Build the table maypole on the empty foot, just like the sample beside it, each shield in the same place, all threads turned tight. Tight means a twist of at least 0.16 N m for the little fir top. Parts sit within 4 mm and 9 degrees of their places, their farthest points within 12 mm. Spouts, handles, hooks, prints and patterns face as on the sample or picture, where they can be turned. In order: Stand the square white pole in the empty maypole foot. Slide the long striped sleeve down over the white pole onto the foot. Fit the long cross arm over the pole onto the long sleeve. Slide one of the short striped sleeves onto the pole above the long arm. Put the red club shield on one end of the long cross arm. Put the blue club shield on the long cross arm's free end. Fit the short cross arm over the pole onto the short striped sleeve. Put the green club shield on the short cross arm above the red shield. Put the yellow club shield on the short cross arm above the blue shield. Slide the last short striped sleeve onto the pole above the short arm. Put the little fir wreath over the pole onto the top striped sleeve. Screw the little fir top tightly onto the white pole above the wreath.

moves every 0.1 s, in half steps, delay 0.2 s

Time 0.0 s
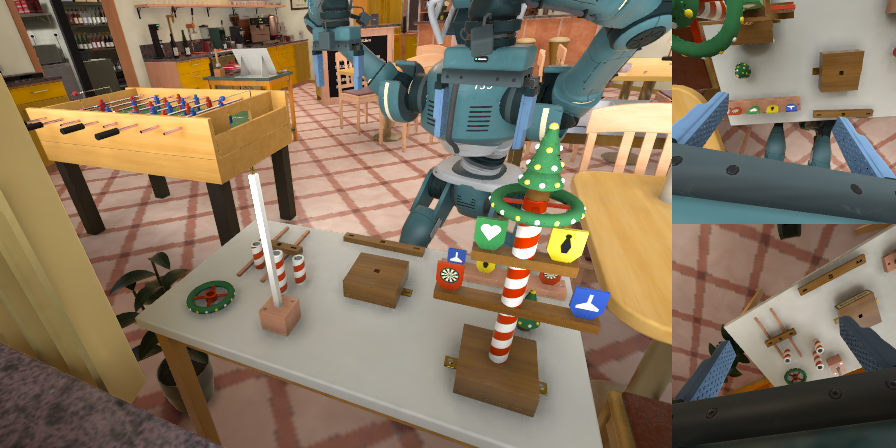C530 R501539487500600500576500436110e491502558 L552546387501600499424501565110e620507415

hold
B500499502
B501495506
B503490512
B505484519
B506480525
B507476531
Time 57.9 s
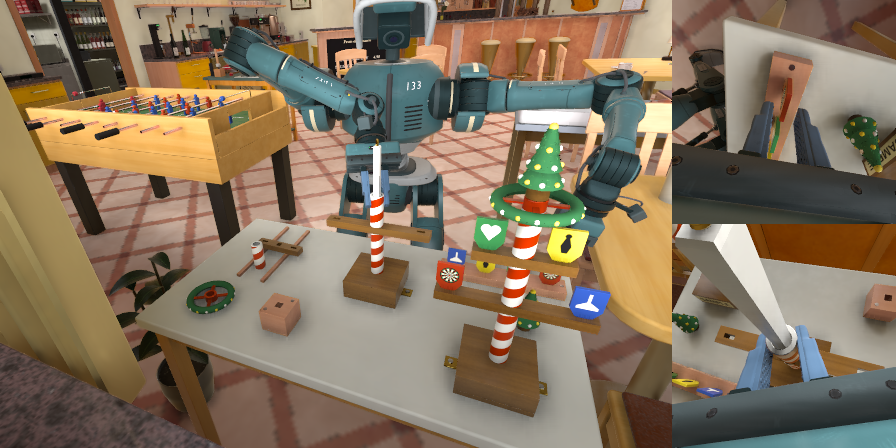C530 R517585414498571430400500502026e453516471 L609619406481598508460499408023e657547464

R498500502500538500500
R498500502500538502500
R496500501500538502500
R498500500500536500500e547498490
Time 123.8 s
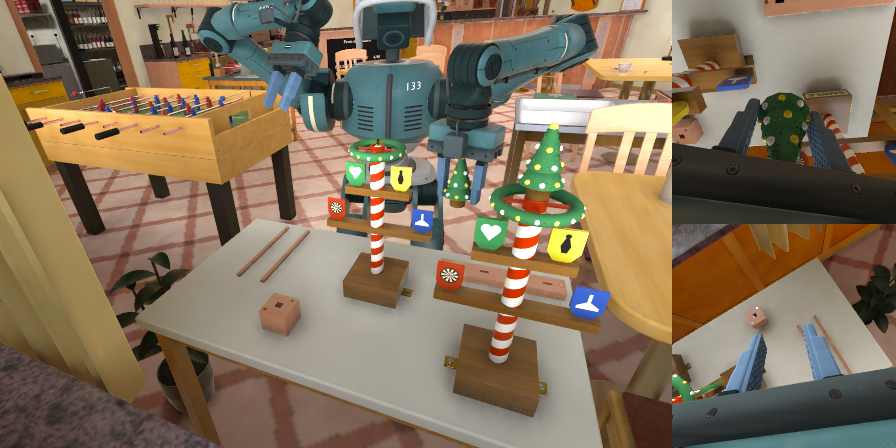C530 R465540441460578452424501565040e425507509 L547570397501600500578499437050e605516443

L431416515500468500500
L429426529500468500500
L432442547498470500500
L435460561500470500500e457470530
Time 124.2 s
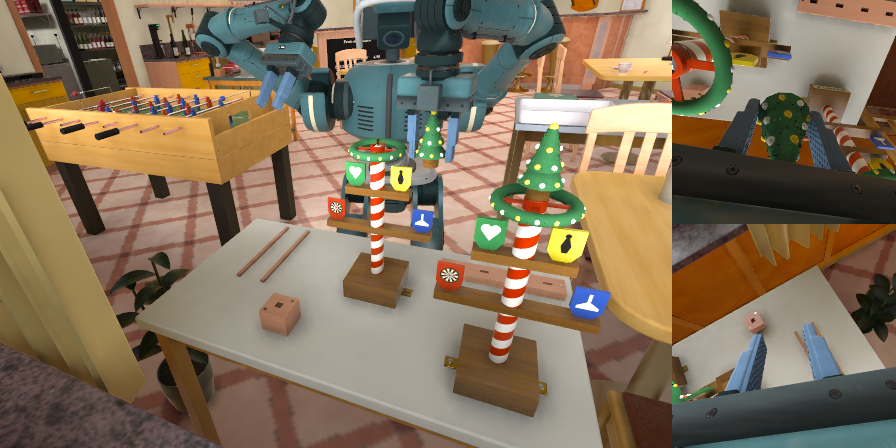C530 R464540442459577451423501564040e425507510 L533552399501600500590499457050e589510446

L442476568500474500500
L450490565500478500500
L466504547500486502500
L483512524500492502500
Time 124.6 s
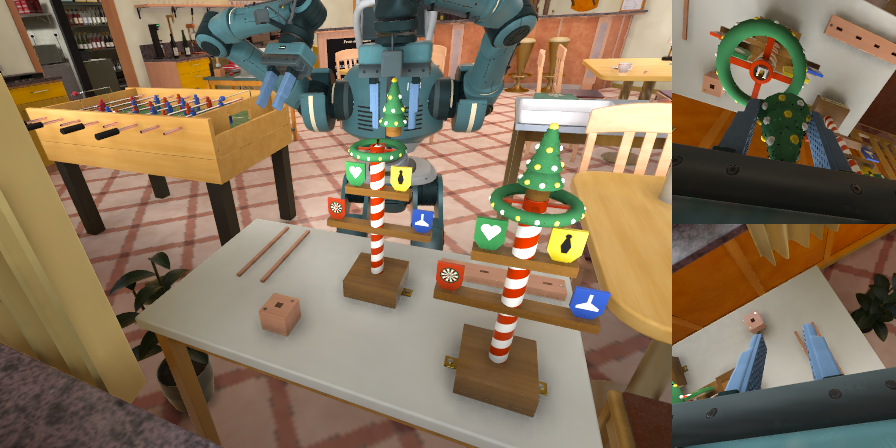C530 R464540442459577451424501564040e425507510 L520544412502600499597498476050e582504451

L495510509
hold
hold
L500506498
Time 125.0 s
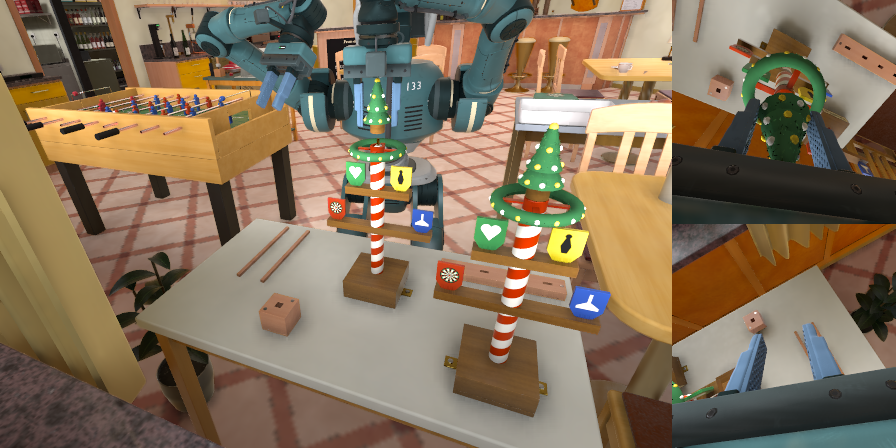C530 R464540442459577451424501564040e425507510 L517546417501600499598499481050e582504452

L500512498
L500514498
L500512498
L500512498
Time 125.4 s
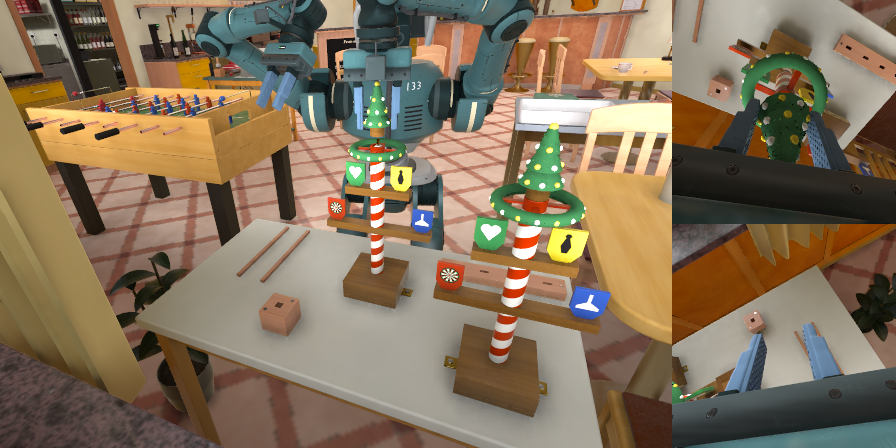C530 R464540442459577451424501564040e425507510 L517548417501600499598499481050e582504451

L502512500
L500514500
L500516500
L500518500502500498500
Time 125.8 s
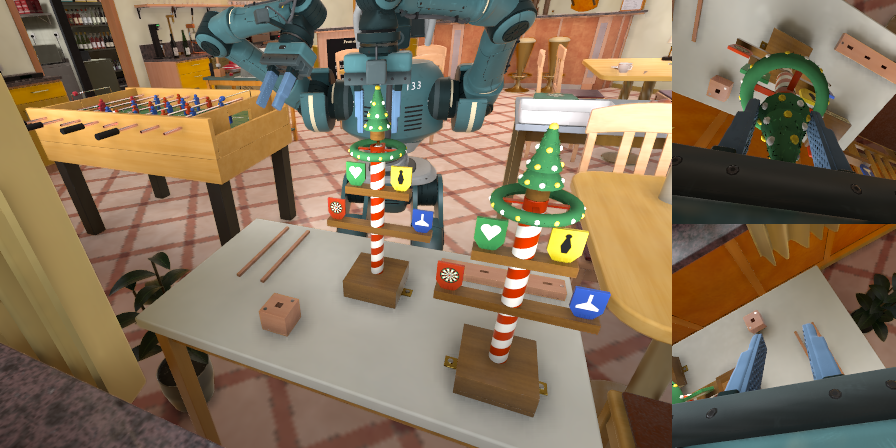C530 R464539442459577451423501564040e425507510 L517548417500600499598500481050e583504451

hold
hold
L500510498
L500504498
L500500498
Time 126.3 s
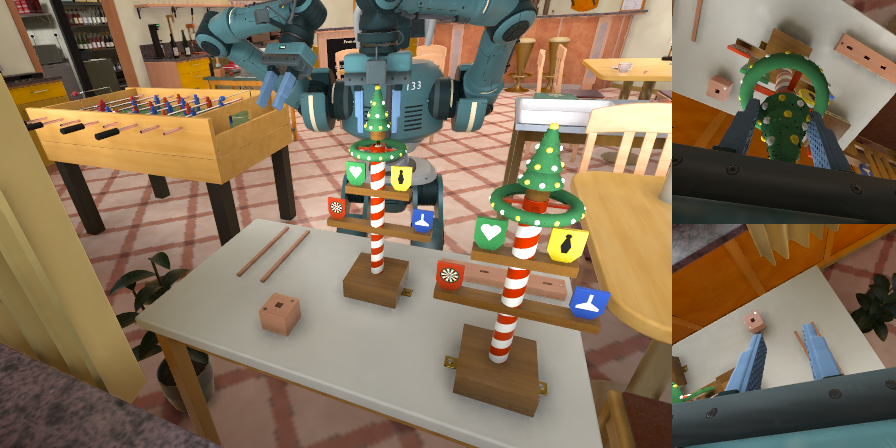C530 R464540442459577451424501564040e425507510 L517548417501600499598499482050e583504451

L502494500
hold
hold
hold
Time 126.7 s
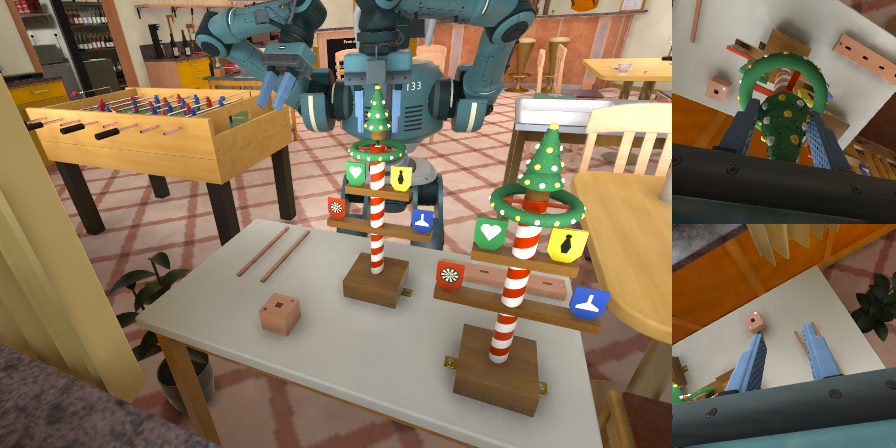C530 R464540442459577451424501564040e425507510 L517548417501600500598499481050e583504451

L500504500
L498506500
L498510500
L498510500
L500510500
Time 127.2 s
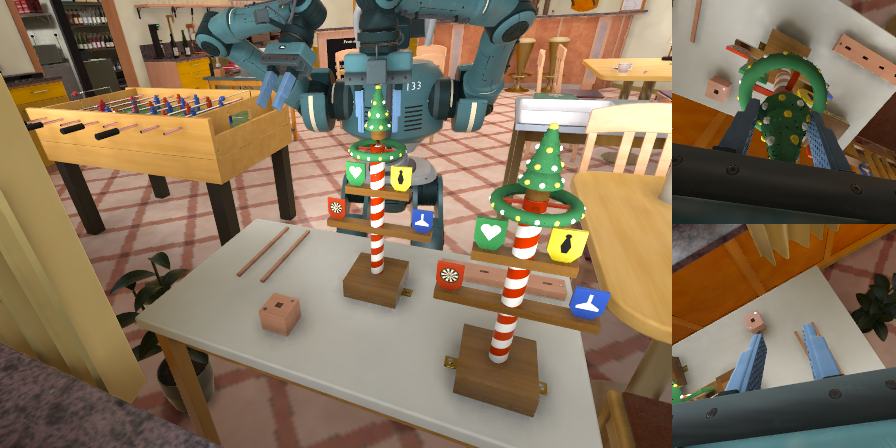C530 R464539442459577451424501564040e425507510 L517549417501600500598499481050e583505451

L500508500
L500506500
hold
hold
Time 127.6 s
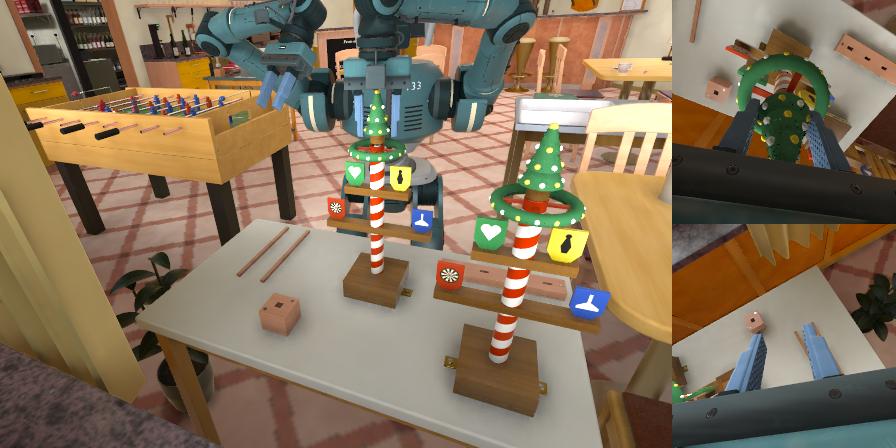C530 R464539442459577451424501564040e425507510 L517550417501600500598499481050e583505451

L500504500500542500504
L500504500500584500500
L500504498500604500500e502516488
L500504498500606500500
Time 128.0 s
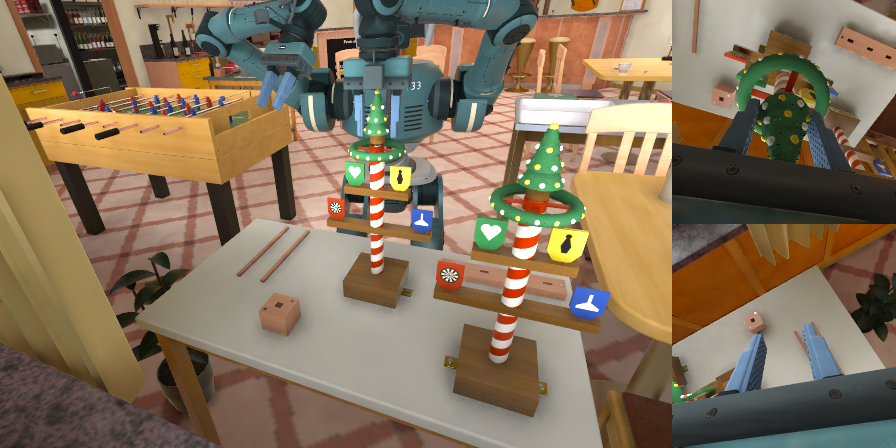C530 R464540442459577451423501564040e425507510 L517550417501600499589499455050e584506449

L500504500500606500500
L500504500500606500500
L500504500500608500500
L500506498500606500500
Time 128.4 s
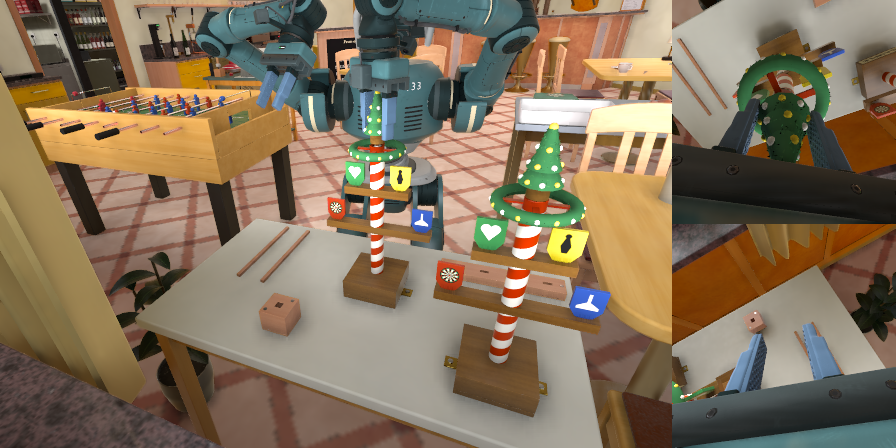C530 R464540442459577451424501564040e425507510 L517550417501600500533499406050e584510446

L500506498500606500500e501514490
L500506500500606500500
L500506500500606500500
L500506498500606500500
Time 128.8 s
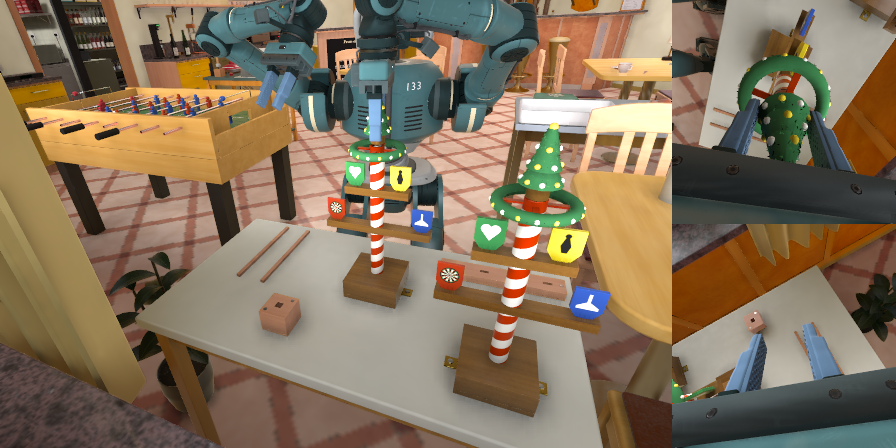C530 R464539442459577451423501564040e425507510 L517550417501600500458500409050e584513444

L500506498500608500500
L500506500500608500500
L500506500500606500500
L500506498502608500500e502502500
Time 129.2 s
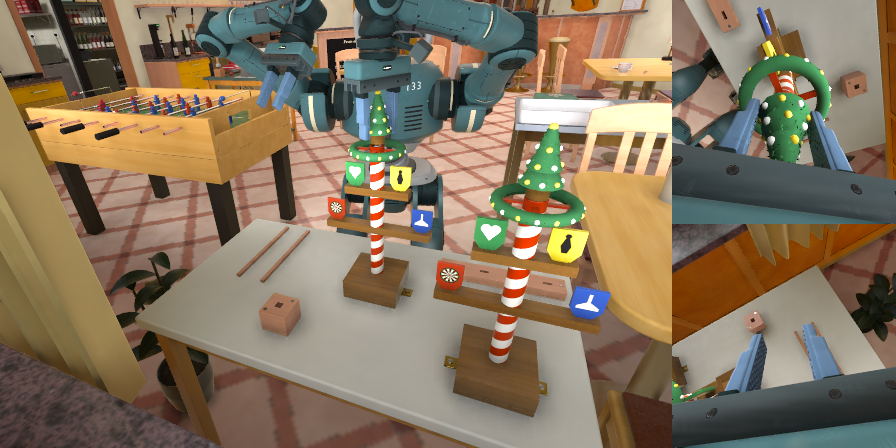C530 R464540442459577451423501564040e425507510 L517550417501600499407501463050e584517442

L500506498502606500500
L500506500500606500500e502502498
L500506500502606500500
L500506500502600500500
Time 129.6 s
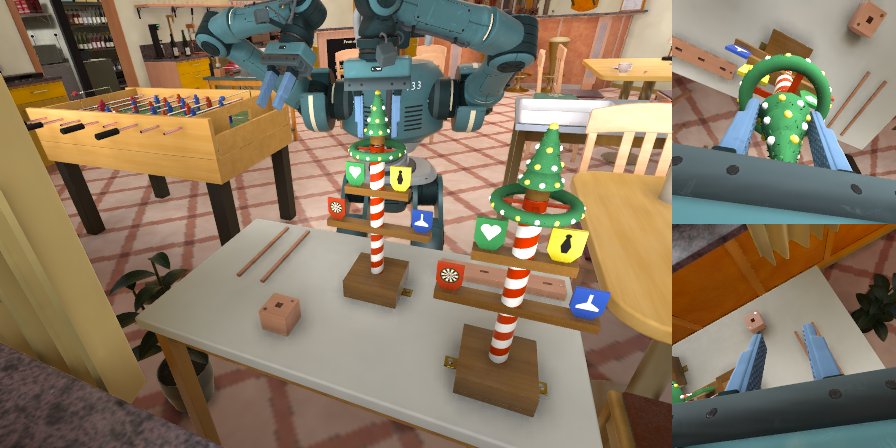C530 R464539442459577451424501564040e425507510 L517550417501600499407501538050e584517442

L500506500502566500500
hold
hold
hold
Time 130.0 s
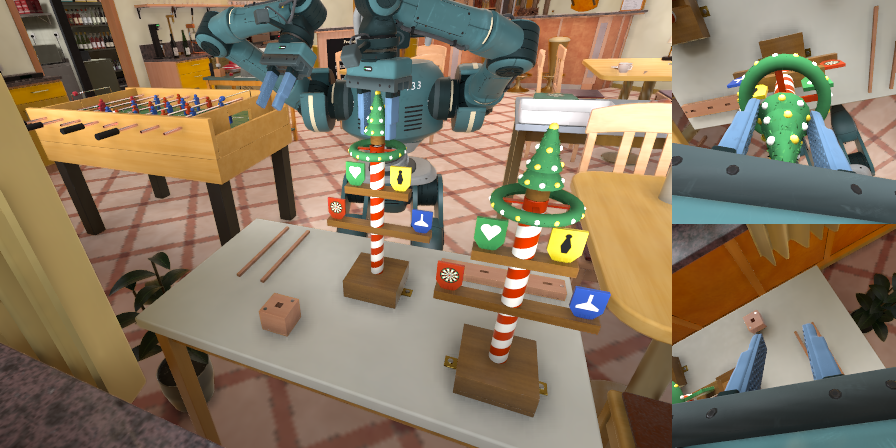C530 R464540442459577451424501564040e425507510 L517550417501600499435501576050e584519441

L500500500500500500500
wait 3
L500504500500494500510
L500506500502484500508
L500506500502448500500
L500502500500412500500
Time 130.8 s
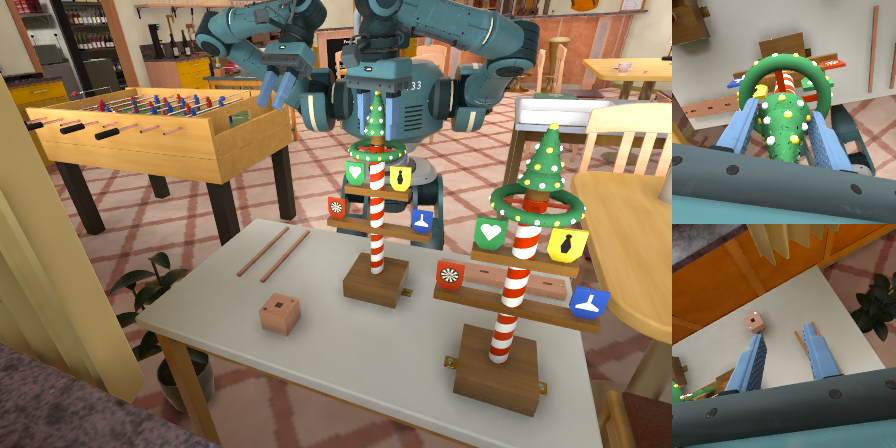C530 R464539442459577451424501564040e425507510 L517551417501600499431501572058e584519441

L500498500498396500500
L500498500500392500500
L500500500500392500500e501482510
L500500500500390500500
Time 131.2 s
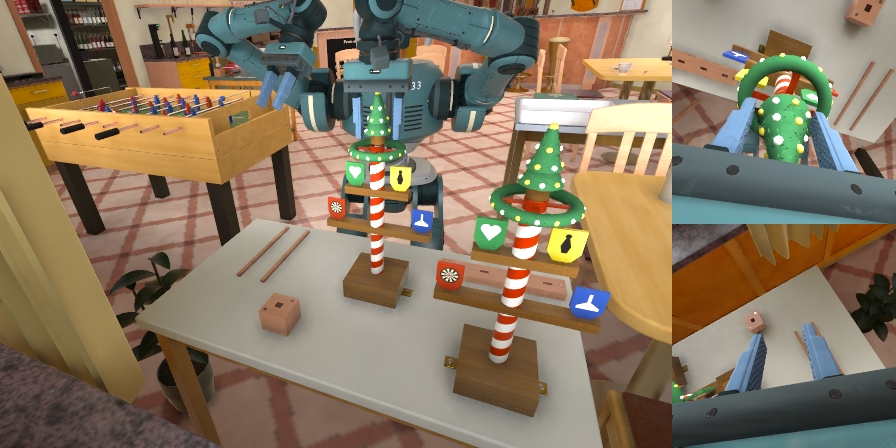C530 R464539442459577451424501564040e425507510 L517551417501600500401501511058e584517442

L500500500500392498500
L500500500500392500500
L498500500500390500500
L500498500498392500500e500478514
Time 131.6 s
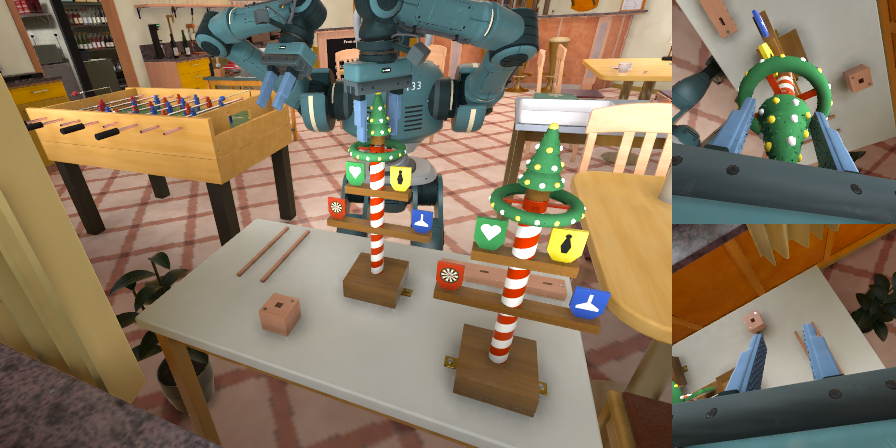C530 R464540442459577451424501564040e425507510 L517551417501600500422501437058e584514444

L500498500500392500500
L500500500500392500500
L500500500500392500500
L500500500500392498500e496478517
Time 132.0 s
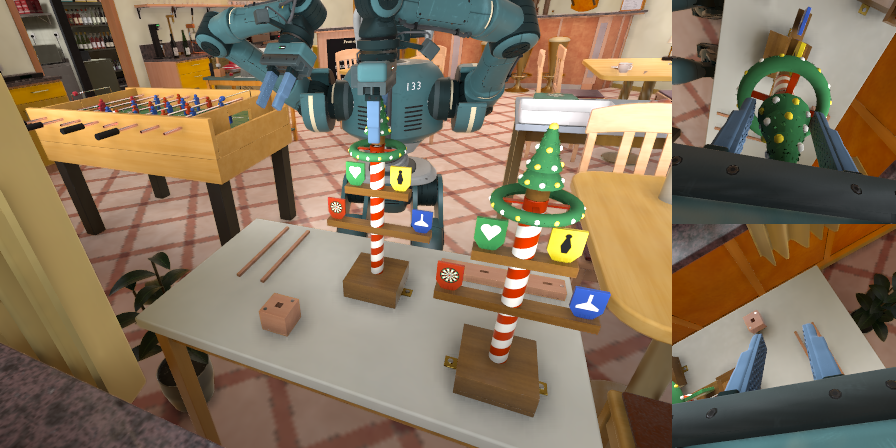C530 R464540442459577451424501564040e425507510 L517551417501600500490500400058e584510446

L498500500500392500500
L498498500498392500500
L500500500500390500500
L500500500500390500500
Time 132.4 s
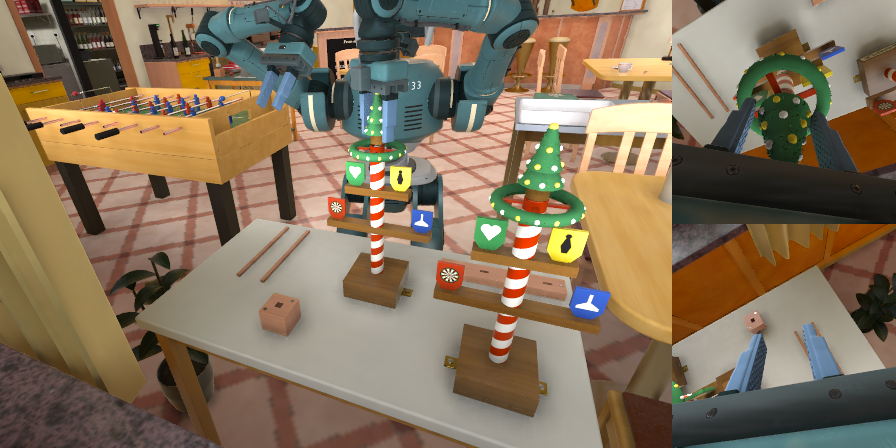C530 R464540442459577451424501564040e425507510 L517551417501600500563499423058e583506449

L500500500500392500500e491480521
L500498500500392500500
L500498500500392500500
L500498500500390500500
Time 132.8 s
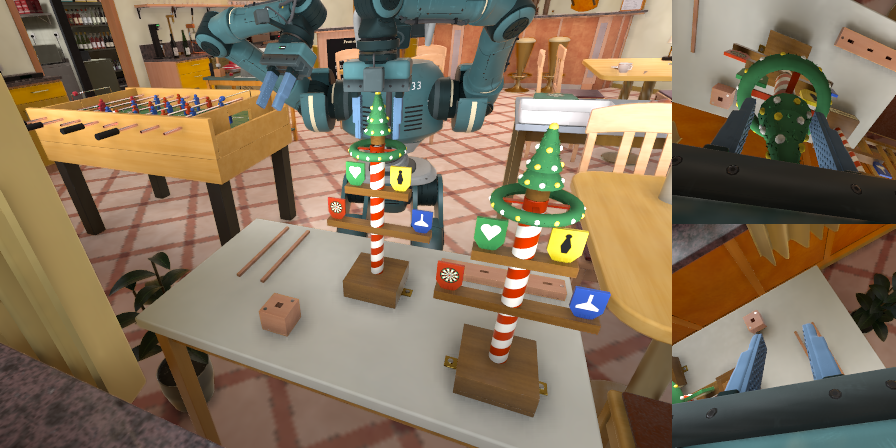C530 R464540442459577451424501564040e425508510 L517551417501600500600499491058e582502453

L500500502500392500500
L498500500500392500500
L500500500500392500500e491490511
L500500500500392500500e497496504
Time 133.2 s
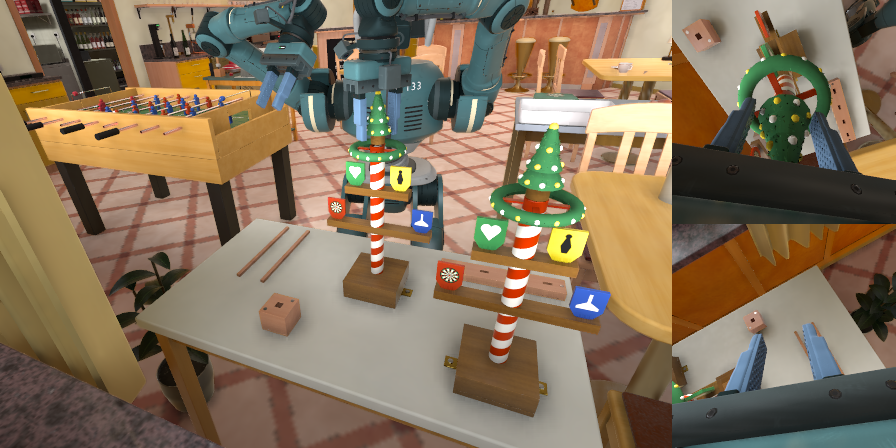C530 R464539442459577451424501564040e425507510 L517551417501600500576500565058e580499457

L500500500500392500500
L500500500500398500487
L500500500500436500500
L500500500500486500500
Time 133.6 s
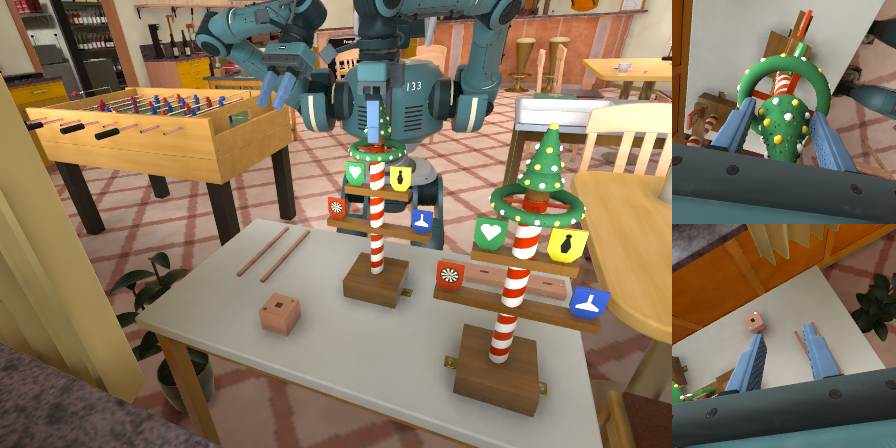C530 R464540442459577451424501564040e425507510 L517551417501600499509500600054e578497459

L500500500500544500500
L500502500502588500500
L502502500502608500495
L502502500500612500500
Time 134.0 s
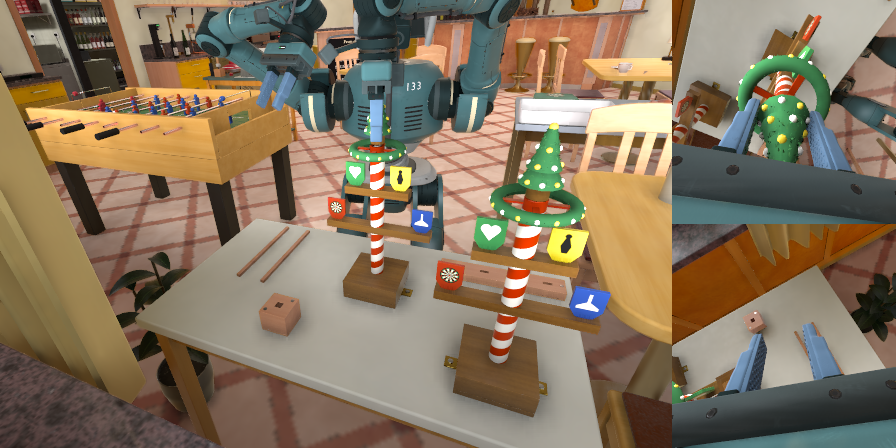C530 R464540442459577451424501564040e425507510 L517551417501600500531500595050e579499458

L500502500500614500500
L500502500500614498500
L500502500500610498500
L502502500500612500500
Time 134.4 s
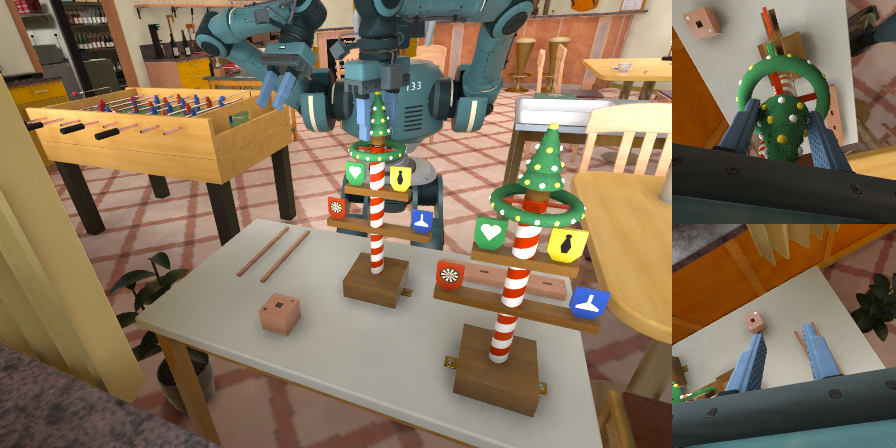C530 R464540442459577451423501564040e425507510 L517551417501600500591499542050e582503453

L502502500500612500500
L500504500500612500500
L500504500500612500500
L500504498500614500500e502514488
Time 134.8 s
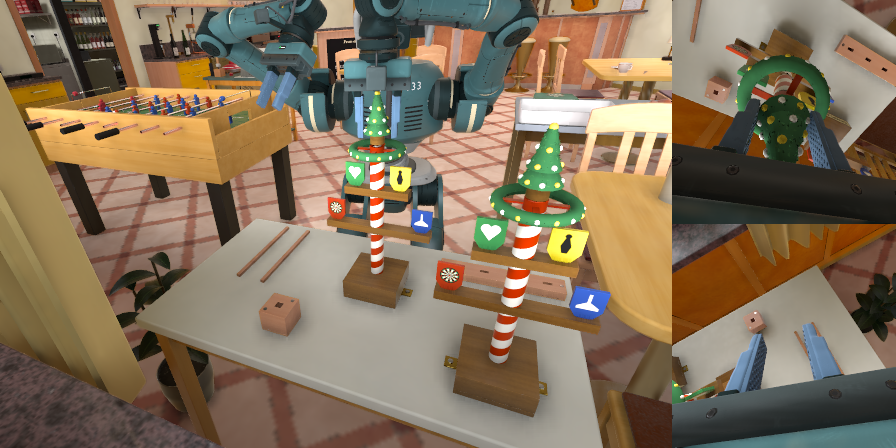C530 R464540442459577451423501564040e425507510 L517551417501600500593499463050e584507448

L500504498500612500500
L500504500500612500500
L500504500500612500500
L500504500500612500500
